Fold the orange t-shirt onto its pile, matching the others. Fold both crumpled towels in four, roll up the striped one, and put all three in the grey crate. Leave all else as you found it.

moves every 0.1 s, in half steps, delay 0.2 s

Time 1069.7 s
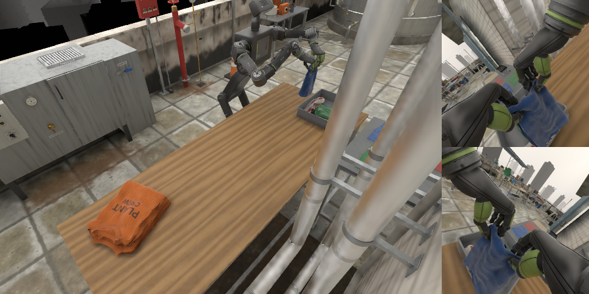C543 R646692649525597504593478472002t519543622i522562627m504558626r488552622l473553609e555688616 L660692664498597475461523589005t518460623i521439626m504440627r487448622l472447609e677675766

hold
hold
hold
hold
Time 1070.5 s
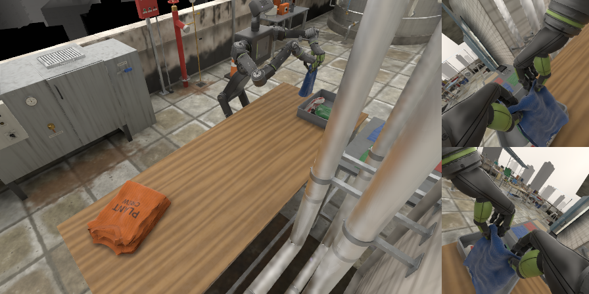C543 R646692649525597504593478472002t519543622i522562627m504558626r488552622l473553609e555687616 L660692664499597475461523589005t518460623i521439626m504440627r487448622l472447609e677675766

hold
hold
hold
hold
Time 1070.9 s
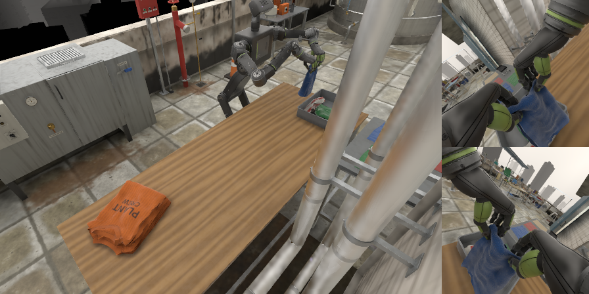C543 R646692649525597504593478472002t519543622i522562627m504558626r488552622l473553609e555688616 L660692664499597475461523589005t518460623i521439626m504440627r487448622l472447609e677675766

hold
hold
R506498495499500499500 L506498495499500499500
R516498488497502497500 L518498487497502497500
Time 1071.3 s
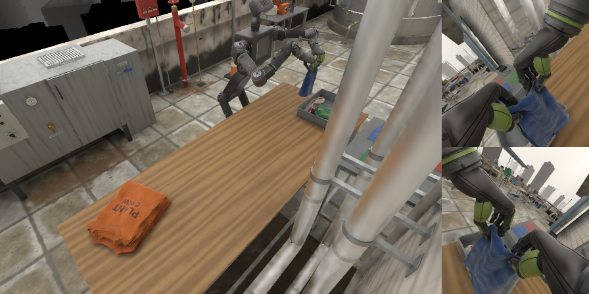C543 R646692649525597504593478472002t519543622i522562627m504558626r488552622l473553609e555688616 L660692664499597475461523589005t518460623i521439626m504440627r487448622l472447609e677675766

R527500482496502496500 L528500480496502496500
R534500478495502494500 L537498475495502494500
R537500475493502493500 L540498473493502493500
R538500474493504493500 L538498471492504494500
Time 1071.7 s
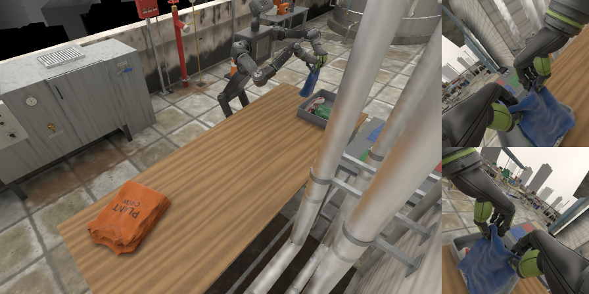C543 R652692645527596502592474471002t519543622i522562627m504558626r488552622l473553609e557688617 L666692660501596473463526589005t518460623i521439626m504440627r487448622l472447609e677676765

R537500475493504493500 L537500472492504494500
R537500475493502493500 L538500474493502493500
R535500474493502493500 L540500473493502493500
R537500472493504493500 L538500471493502493500
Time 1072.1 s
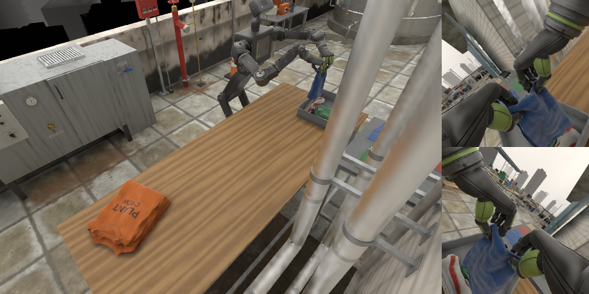C543 R660693640532595497590469471002t519543622i522562627m504559626r488552622l473553609e560688618 L674693654504595468466531589005t518460623i520439626m504440627r487448622l472447609e677677763

R537502472493504493500 L537500472493502493500
R537502475493502493500 L537500472493502493500
R537504475493502493500 L540502473493502495500e498498483
R538504474493502493500i498478491 L540504473492500494500e497502481
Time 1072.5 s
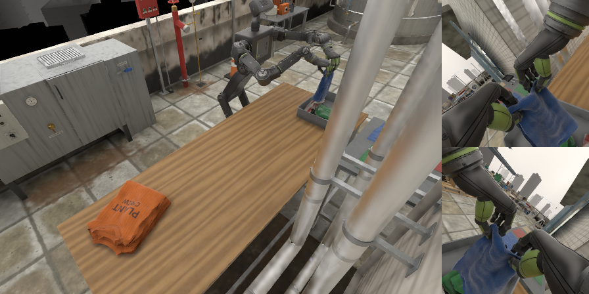C543 R669693633536593492588464470002t519543622i522562627m504559626r488552622l473553609e564688620 L684693648509593464469537588005t518460623i520439626m504440627r487448622l472447609e676679760

R538504474493500493500 L540504475493500493500
R540504473493500493500 L538506474493500493500
R540510473493500493500 L540510473493500493500
R538510474492500491500 L538510474492500494500
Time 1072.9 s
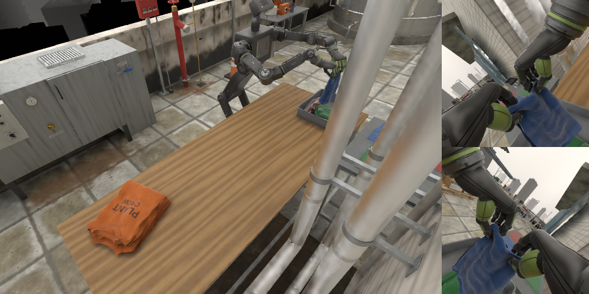C543 R680695626541591487586457472002t518544622i521562627m504559626r488552622l473553609e569689624 L694695641513590459472543586005t518460623i520439626m504440627r487448622l472447609e676680755

R535510474492500491500 L537510472492500494500
R534512472493500493500e520494514 L535510474493500493500
R534512472493500493500 L534512472493498493500
R530512471493500493500 L530514471493498493500
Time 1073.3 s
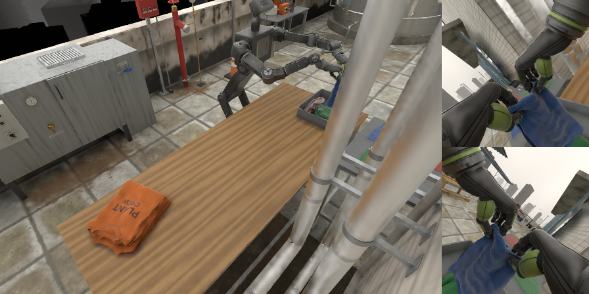C543 R689698620545588483584452475002t518544622i521563627m504559626r488552622l473553609e573688627 L704698634517588455474548584005t518459623i520439626m504440627r487448622l472447609e674682749

R527516470492500491500 L529516469492500491500
R527520470492502491500 L527518470491500492500
R527524470491502492500 L526522472491500492500
R526526472491500492500 L526524472492500491500
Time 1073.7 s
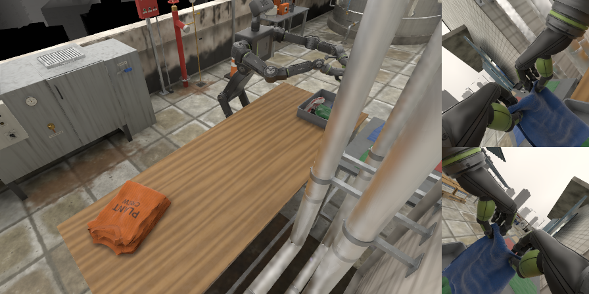C543 R697702613550584478581446477002t518544622i521563627m504559626r488552622l473553609e577689630 L711702627522584450477554581005t518459623i520439626m504440627r487448622l472447609e671684742

R524528473492500491500 L524528470492500491500
R523528474492500491500 L523528472491500492500
R518522478493500493500 L517522480492500491500
R511514485495500494500 L511516488495500494500
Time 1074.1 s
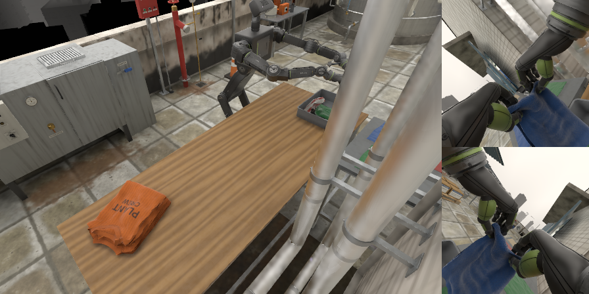C543 R703708607554580474578441480002t518544622i520563627m504559626r488552622l473553609e581689635 L717708621526580446480559578005t518459623i520439626m504440627r487448622l472447609e668686736

R502506496 L502508496
hold
R493496504 L493494504
hold
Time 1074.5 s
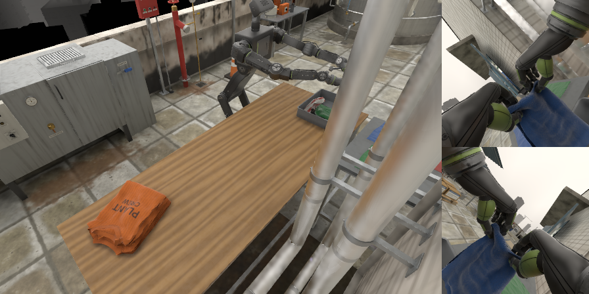C543 R706711604556578472576438482002t518544622i520563627m504559626r488552622l473553609e586688639 L720711618528578444481562576005t518459623i520439626m504440627r487448622l472447609e664689728

hold
hold
L494496503499500499500
R490498507
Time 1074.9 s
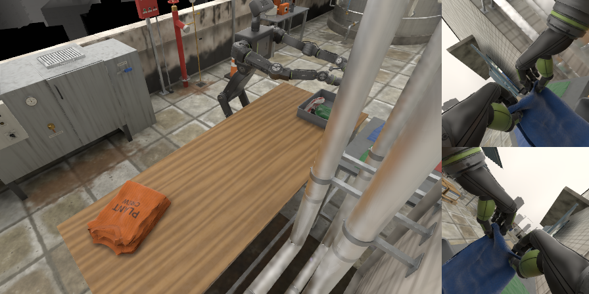C543 R706711604556578472576438482002t518544622i520563627m504559626r488552622l473553609e586688639 L720711618528578444481562576005t518459623i520439626m504440627r487448622l472447609e664689728

L493496504
hold
hold
hold
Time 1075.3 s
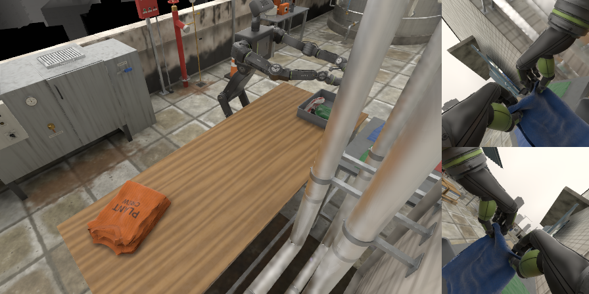C543 R705711604556578472576438482002t518544622i520563627m504559626r488552622l473553609e585689639 L720711618528577443482562576005t518459623i520439626m504440627r487448622l472447609e663689728

hold
hold
hold
hold
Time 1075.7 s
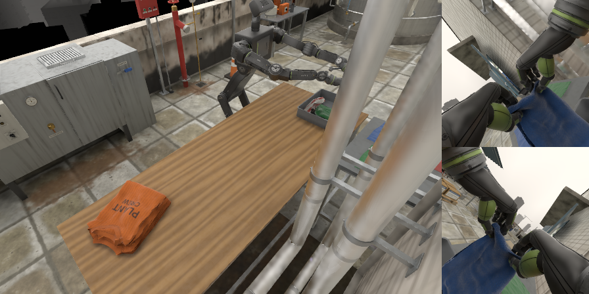C543 R705711604556578472576438482002t518544622i520563627m504559626r488552622l473553609e585689639 L720711618528577443482562576005t518459623i520439626m504440627r487448622l472447609e663689728

hold
hold
hold
hold
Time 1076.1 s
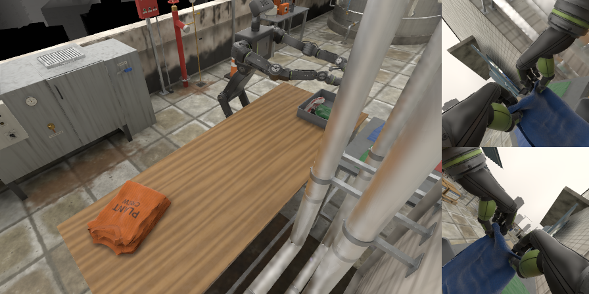C543 R705711604556578472576438482002t518544622i520563627m504559626r488552622l473553609e585689639 L720711618528577443482562576005t518459623i520439626m504440627r487448622l472447609e663689728

hold
hold
hold
hold
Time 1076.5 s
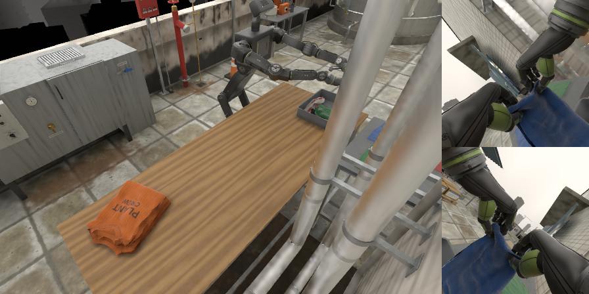C543 R705711604556578472576438482002t518544622i520563627m504559626r488552622l473553609e585689639 L720711618528577443482562576005t518459623i520439626m504440627r487448622l472447609e663689728

hold
hold
hold
hold
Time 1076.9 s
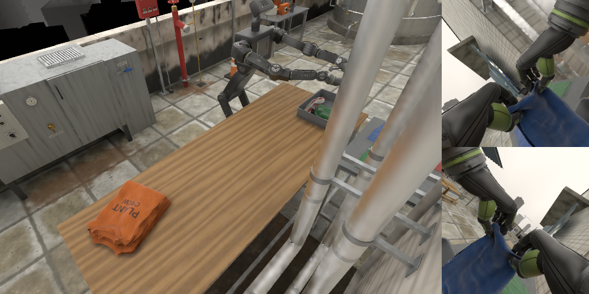C543 R705711604556578472576438482002t518544622i520563627m504559626r488552622l473553609e585689639 L720711618528577443482562576005t518459623i520439626m504440627r487448622l472447609e663689728

hold
hold
hold
hold
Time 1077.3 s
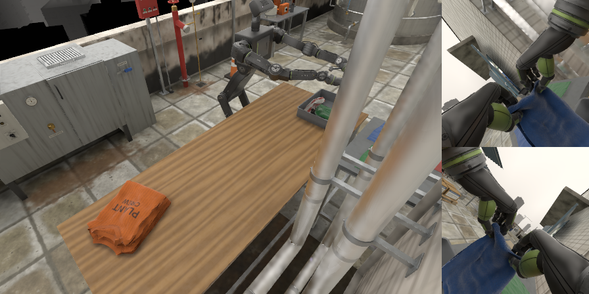C543 R705711604556578472576438482002t518544622i520563627m504559626r488552622l473553609e585689639 L720711618528577443482562576005t518459623i520439626m504440627r487448622l472447609e663689728

R496496504
Re503484500
R494494503499500499500e500478494
Re500478494
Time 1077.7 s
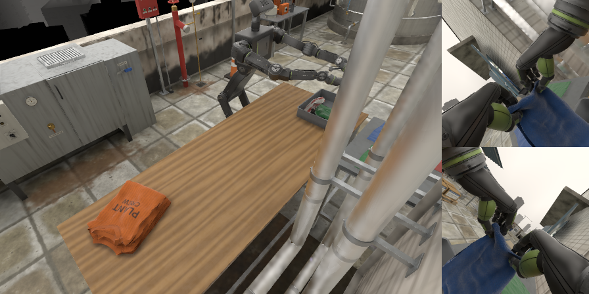C543 R706711605556578472576438482002t518544622i520563627m504559626r488552622l473553609e585688638 L720711618528577443482562576005t518459623i520439626m504440627r487448622l472447609e663689728

Re503478497
R494494505e504478499
Re506480500
R494496503e505478503
